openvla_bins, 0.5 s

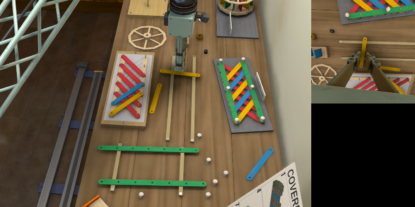R 90 -148 1536, 0 69 73, -19 71 -67, 22. Camera 1079, 0 -69 -73

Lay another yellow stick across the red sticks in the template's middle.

128 139 140 128 128 128 37
